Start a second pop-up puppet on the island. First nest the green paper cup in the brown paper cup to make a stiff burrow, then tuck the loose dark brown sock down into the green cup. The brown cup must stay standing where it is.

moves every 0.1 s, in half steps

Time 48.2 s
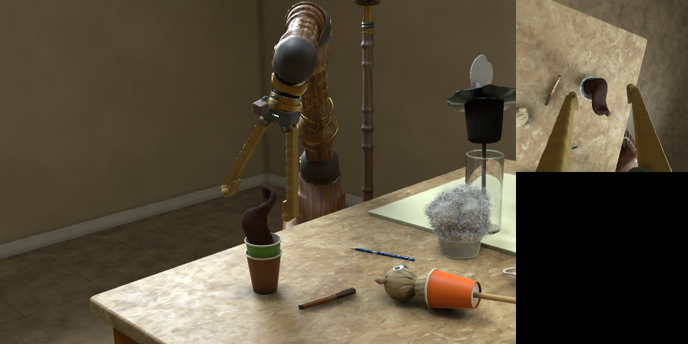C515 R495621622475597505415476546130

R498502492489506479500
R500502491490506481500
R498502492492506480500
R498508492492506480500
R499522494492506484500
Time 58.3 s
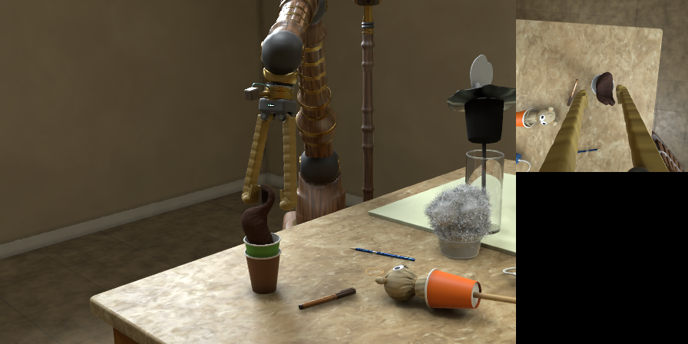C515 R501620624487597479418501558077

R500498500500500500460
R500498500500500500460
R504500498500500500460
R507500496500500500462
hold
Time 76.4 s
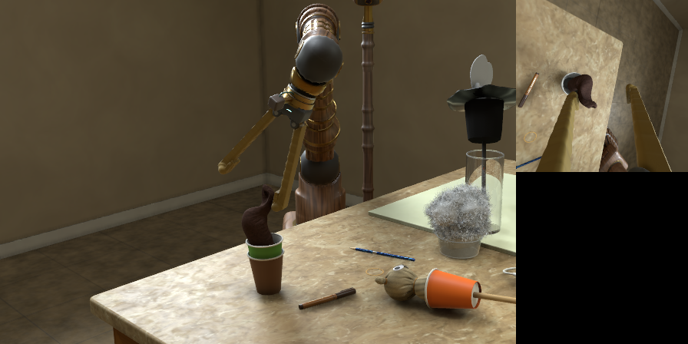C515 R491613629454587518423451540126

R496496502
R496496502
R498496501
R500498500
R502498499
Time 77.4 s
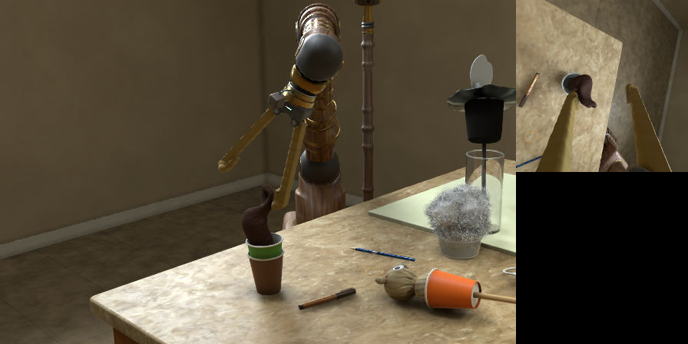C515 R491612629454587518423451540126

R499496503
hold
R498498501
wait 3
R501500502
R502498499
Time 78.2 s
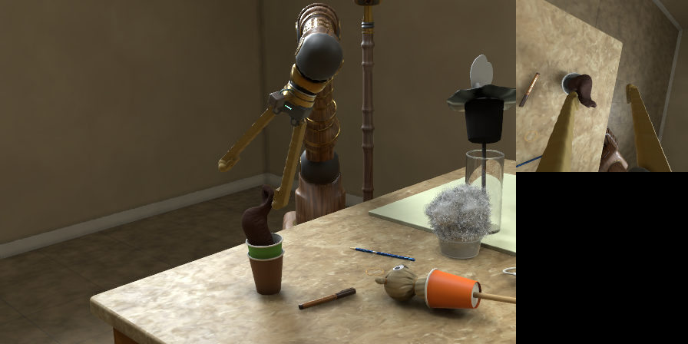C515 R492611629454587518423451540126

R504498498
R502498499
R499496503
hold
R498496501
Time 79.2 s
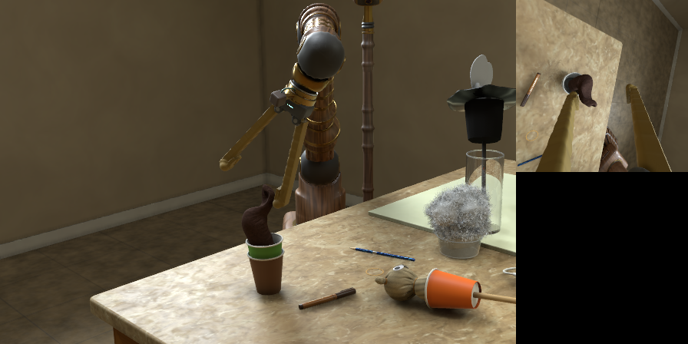C515 R492611629454587518423451540126

R498498501
R496496502
hold
hold
R502500499
R502502499
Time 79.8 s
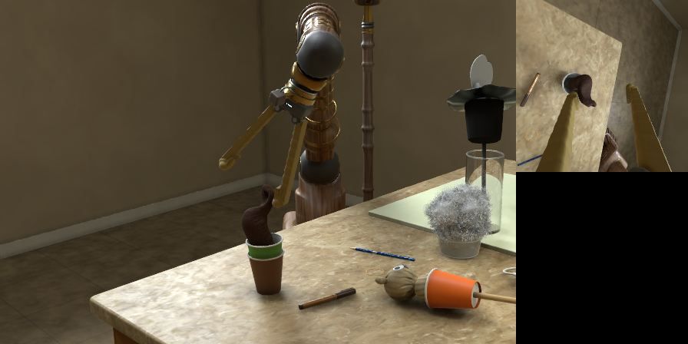C515 R492610629454587518423451540126

R503502501
R501500502
R498498501
R496498502
R496500502
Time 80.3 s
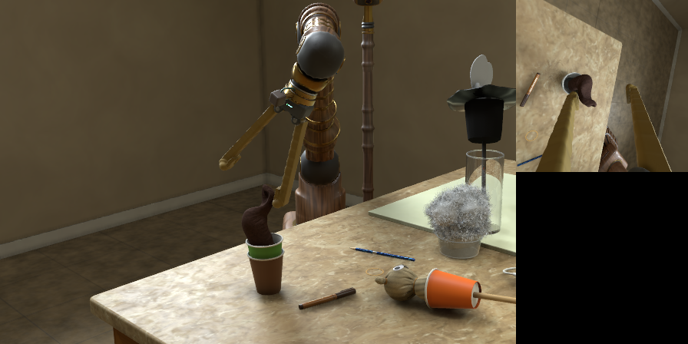C515 R492610629454587518423451540126

hold
R500502500
R502502499
R502504499
R498502501
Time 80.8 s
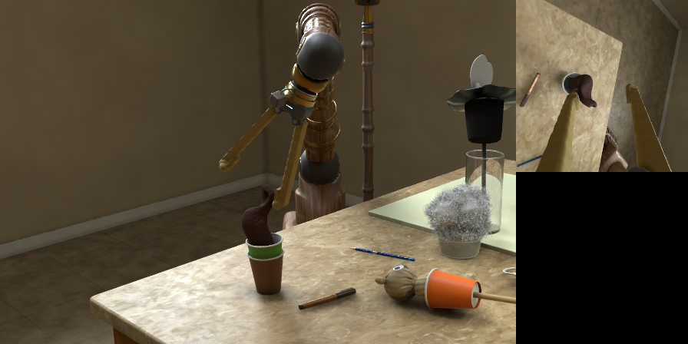C515 R492611629454587518423451540126

R496500502
R496498502
R496498502
hold
hold
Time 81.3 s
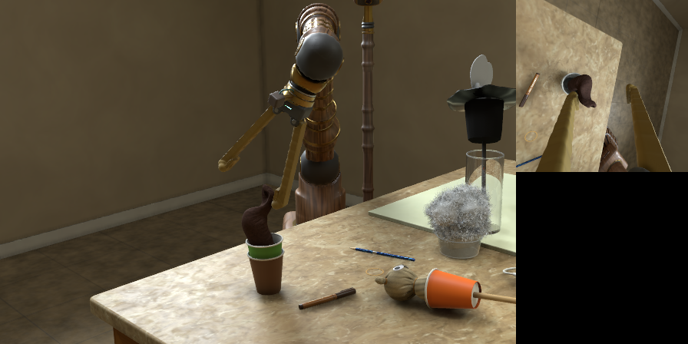C515 R491611629454587518423451540126

R508500511
R521500523499500498500
R522496538495500491500
R517494550493500486500
R511492555491500482500
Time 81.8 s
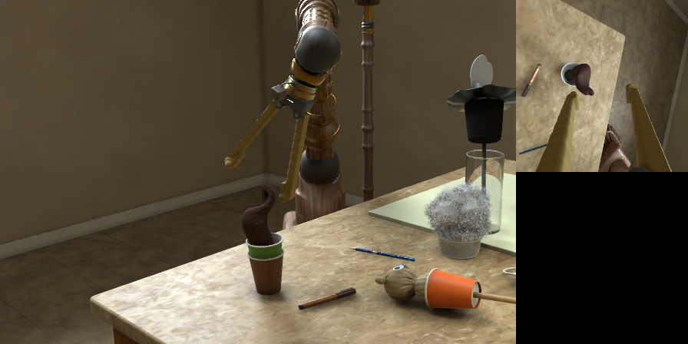C515 R496611638459590515420457542126

R501496549491500482500
R481498537492500481500
R468500526492500481500
R468500517493502486500
R476500510495502491500
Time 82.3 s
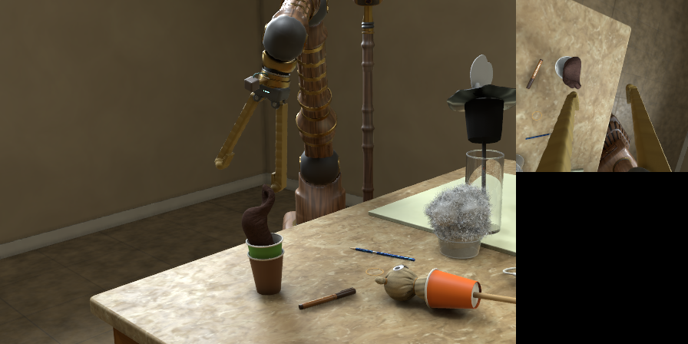C515 R490611646473596508415472545126

R487498505498500496500
hold
hold
hold
R499500498
R497500495
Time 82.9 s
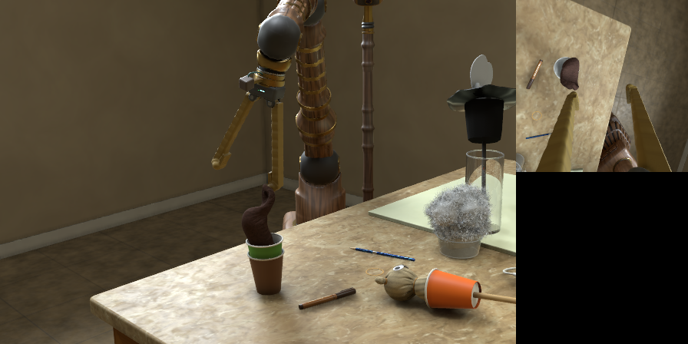C515 R489611646474596508415473545126

R495500491
R496498488
R494498489
R493502490
R490502489
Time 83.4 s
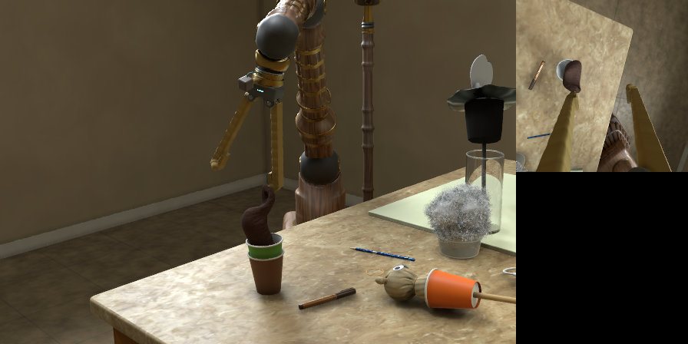C515 R489610643475596507414474543127

R487502489
R500500500500500500500
hold
hold
hold
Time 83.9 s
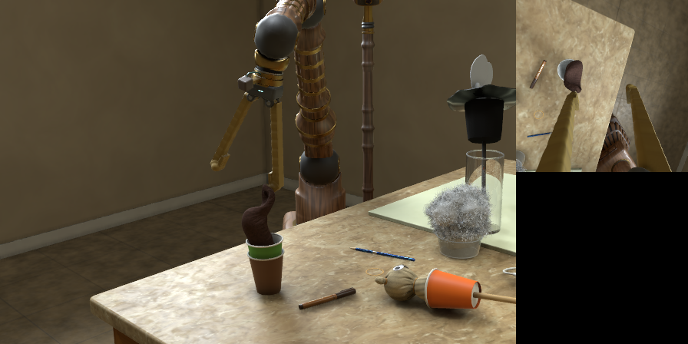C515 R489610643475597507413475542126

hold
hold
R500480504501502502460
R503464510500504500460
R505462506497512499460
R507474501497522499500
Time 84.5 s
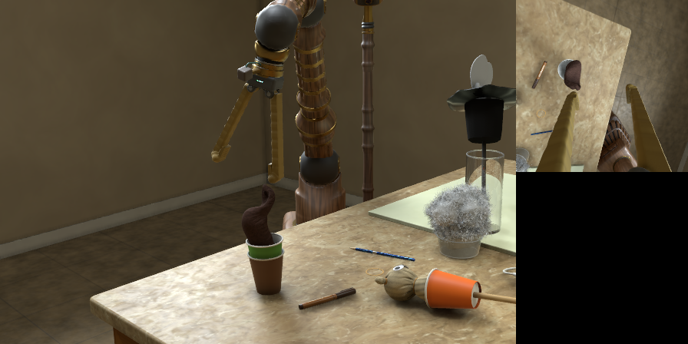C515 R489605644476597507415475546124

R509486495496530500460
R509496491495534498460
R508502489495536498460
R507502487495536498460
R510500488495536498461
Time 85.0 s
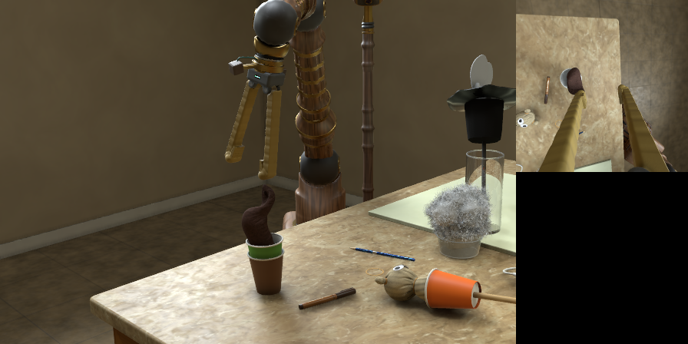C515 R492603642480597510433479571082

R508500489494536497500
R508502489494536497500
R508502489495536498500
R508502489495536498500
R508500489494536497500
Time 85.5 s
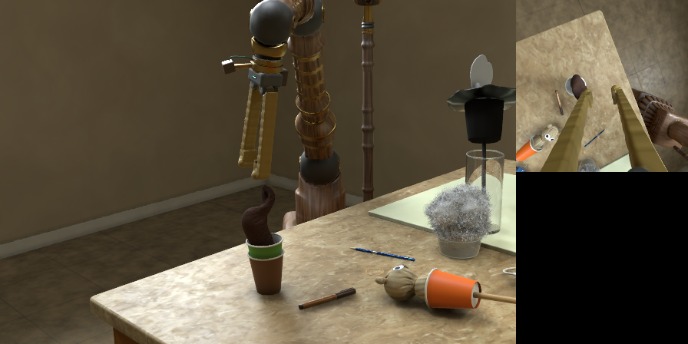C515 R494604639485598510461485591052

R508500489494536497500
R508500489495536498500
R508502489495536498500
R508502489492536497500
R508502489492536497500
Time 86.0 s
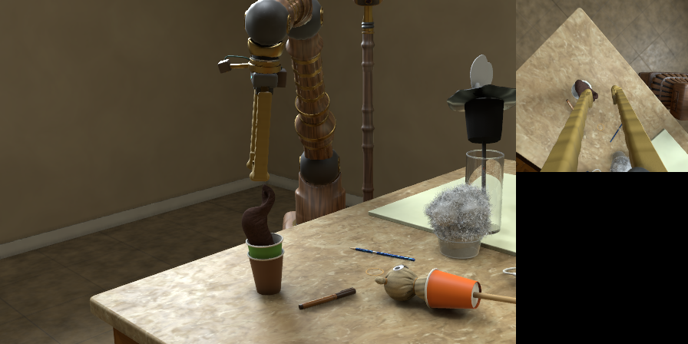C515 R496604636490599509490490599052

R508500489495536498500
R510502488495536498500
R510502488494536497500
R507500487494536497500
R507502487495534498500
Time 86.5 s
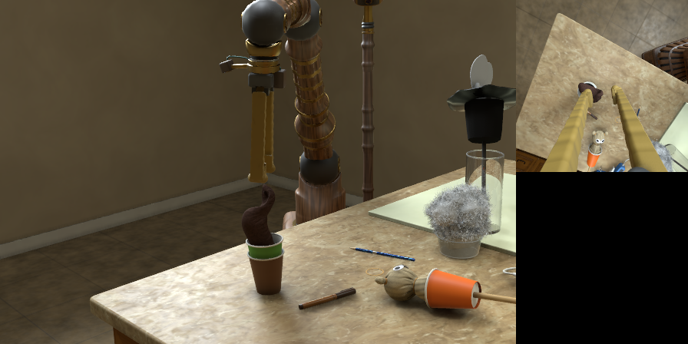C515 R498605633495600506524496597052

R508500489495532498500
R507500492495528498500
R504500495495520498500
R503500496497512499500
hold
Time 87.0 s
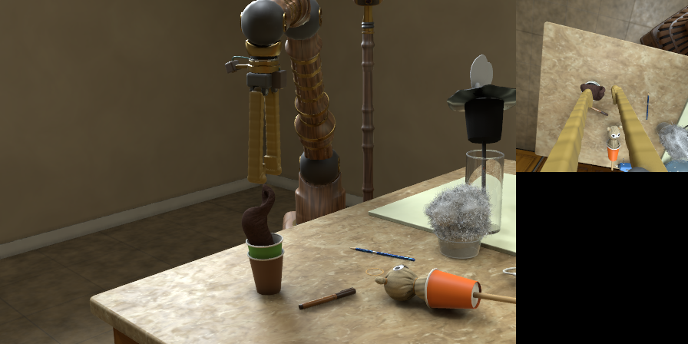C515 R500605631497600502548499587052

hold
hold
hold
R500502500
R500506500
R500510500
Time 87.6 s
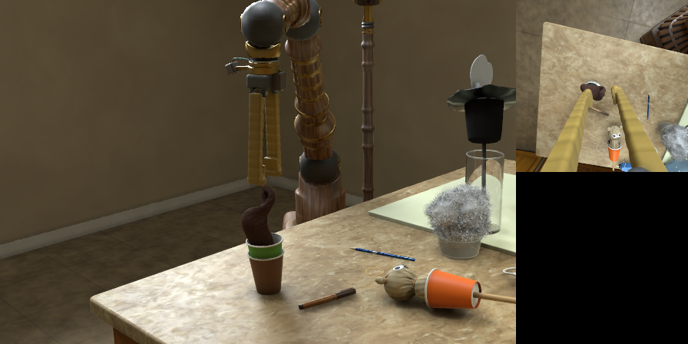C515 R500606630497600502549499587052

R501512502
R501510502
R500510500
R499510498
R500510500
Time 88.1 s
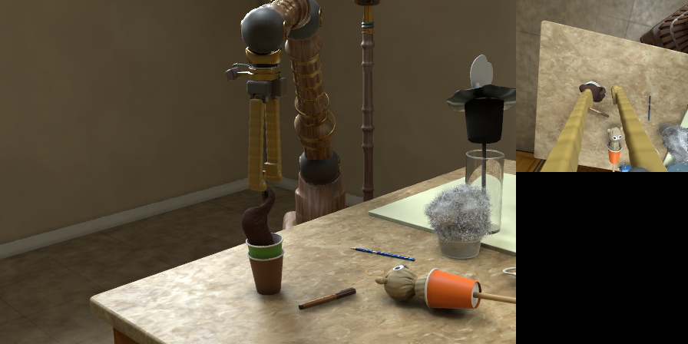C515 R500609630497600503549499587052

R500510500
R500510500
R500512500
R501512502
R501510502
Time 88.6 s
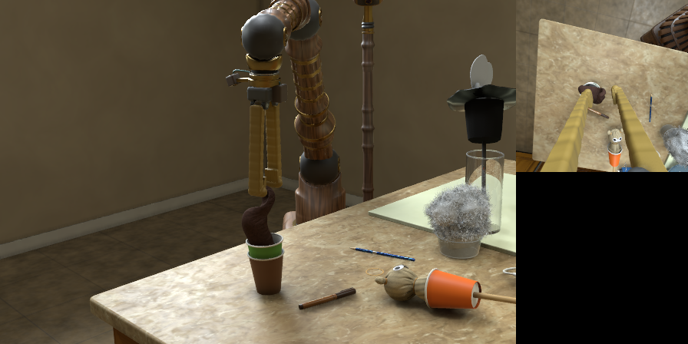C515 R500612631497600503549499587052

R500510500
R500510500
R500506500
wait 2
R500498500500500500461
hold
R500500500
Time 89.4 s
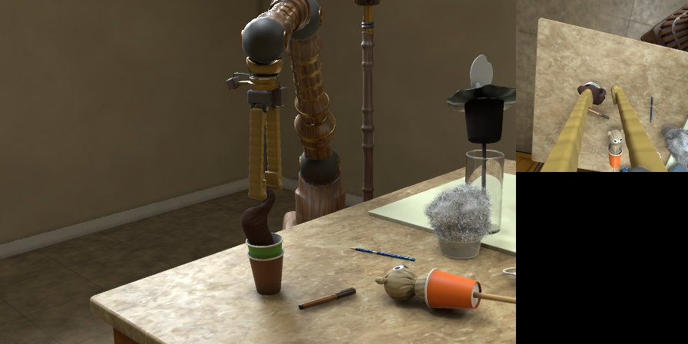C515 R500614630497600502549499587051

hold
hold
hold
hold
hold
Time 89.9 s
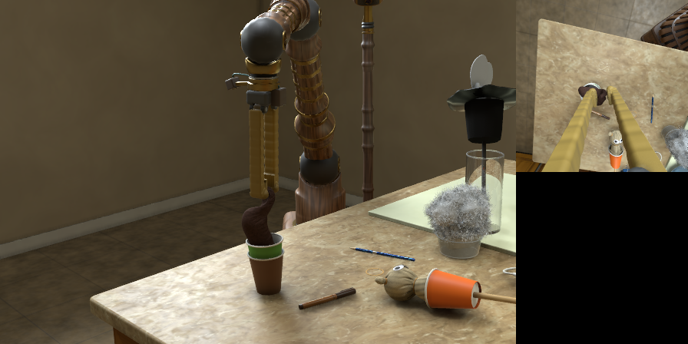C515 R499614630497600503549499587026

hold
hold
hold
hold
R500500500500500500500
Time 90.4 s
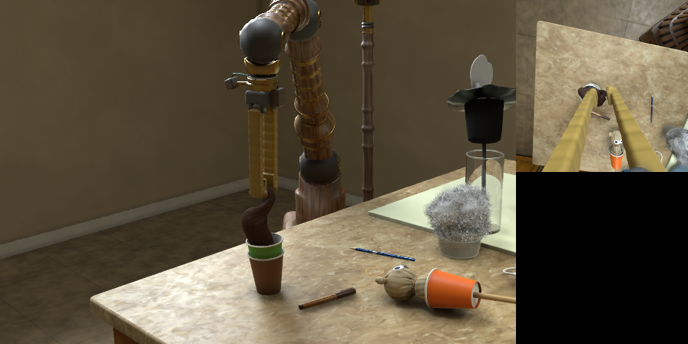C515 R499614631497600504550498586024

hold
hold
hold
hold
R500500500500500500500
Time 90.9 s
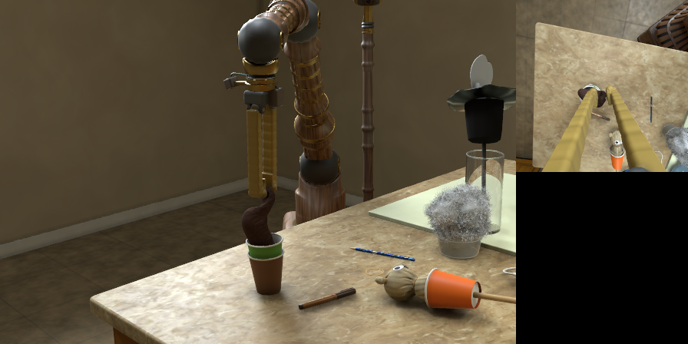C515 R498614631498600505552497585023

hold
hold
hold
hold
hold
hold
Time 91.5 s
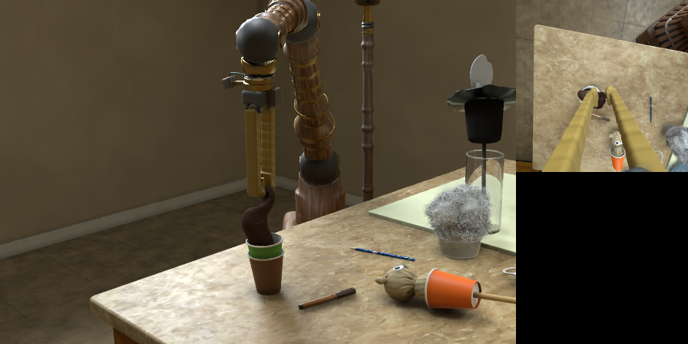C515 R498614632498600506553496585021

R506502495498498501540
R506502495498498501540
R506502495496496500540
R506502495496496500540
R504500498498498501539
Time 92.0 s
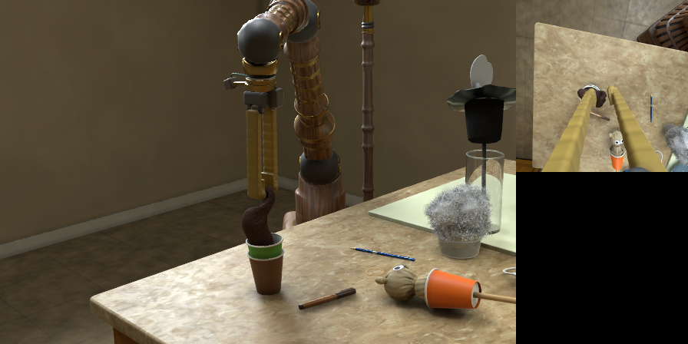C515 R499614631498600505552496585036

R500498500
hold
hold
hold
hold
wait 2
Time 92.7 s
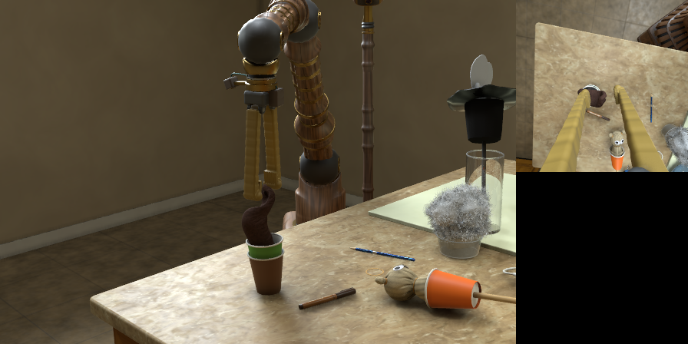C515 R498614631498600505552497586065

R505482497494492501500
R510464493489488501500
R505458484491490500500
R497470472496494500500
R489482463
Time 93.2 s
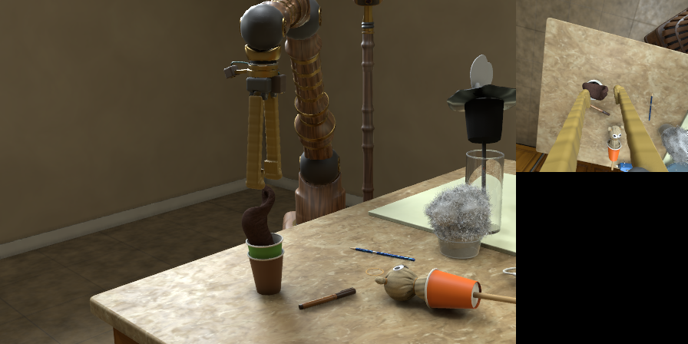C515 R499607628497600499545502589065

R487496457
R487502462
R492502472
R496500484
hold
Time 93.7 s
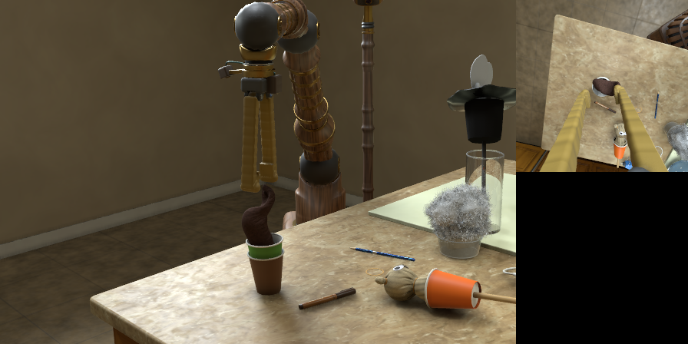C515 R497606619497600499545502589065

hold
hold
hold
hold
R497500499
R493500499
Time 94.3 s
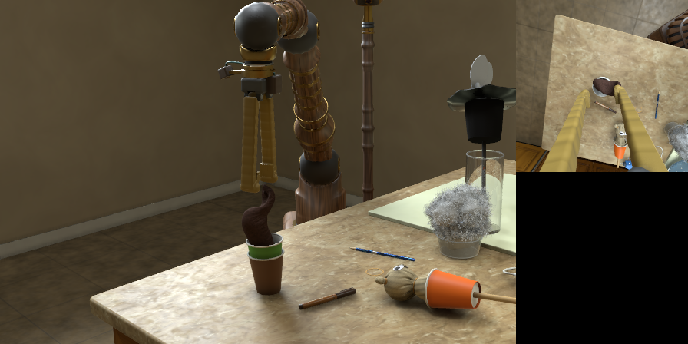C515 R497606619497600499545502589065

R490500498
R494500497
R499502494
R503502494
R507500496
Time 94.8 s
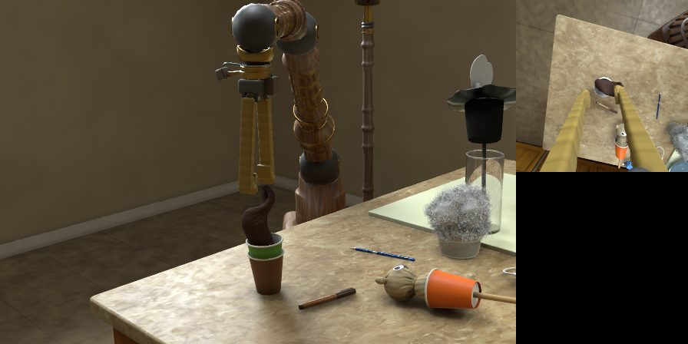C515 R495607618497600499545502589065

R510500497
R508502498
R505504502
R501502506
R498500510
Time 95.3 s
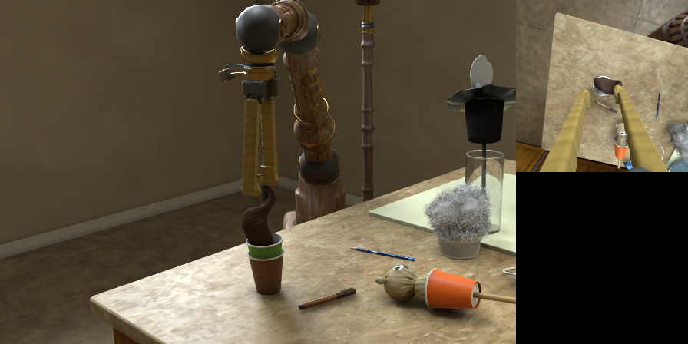C515 R497607618497600499545502589065

R495498512
R495500512
R497502511
R499500507
R503500505
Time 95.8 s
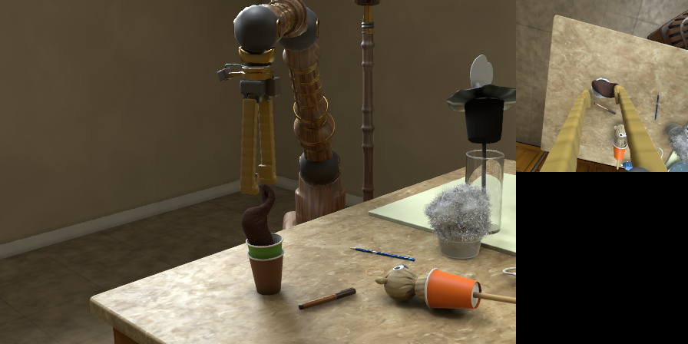C515 R496607621497600499545502589065

R507502501
R510502497
R509500495
R504500495
R502502495
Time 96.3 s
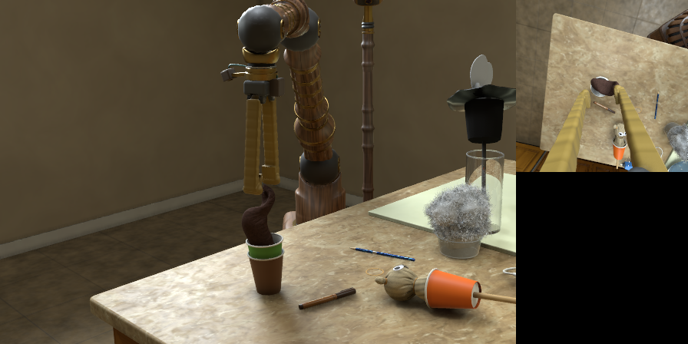C515 R498608620497600499545502589065

R497502495
R491500496
R490500498
hold
hold
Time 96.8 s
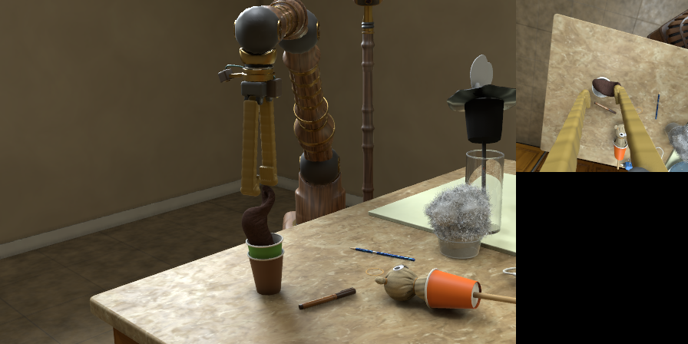C515 R497608619497600500545502589065

hold
R502502495
R507500487
R509500486
R503502489
R495500494
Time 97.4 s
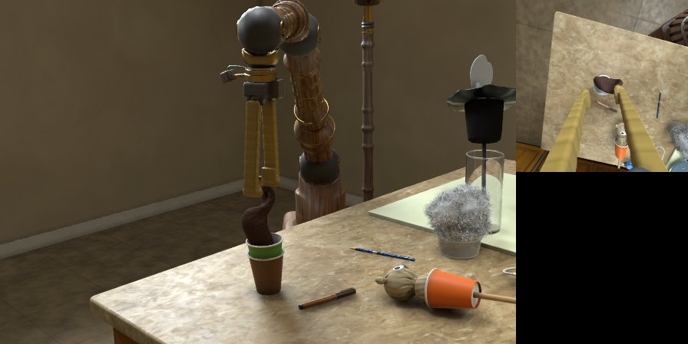C515 R498608617497600499545502589065

R487500500
R483502507
R482502509
R489500508
R496500509
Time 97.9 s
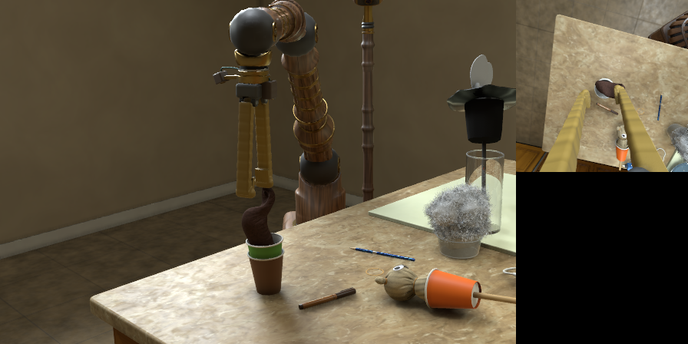C515 R494609618497600499545502589065

R506502508
R516502505
R522504502
R524506503
R521504505
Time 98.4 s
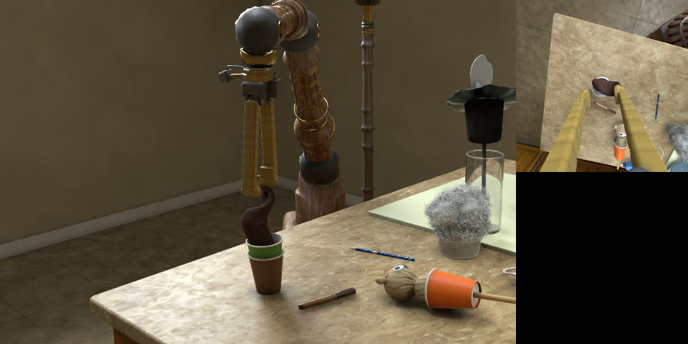C515 R498608619497600500545501589065

R512504505
R499500507
R491500509
R485500510
R481502508
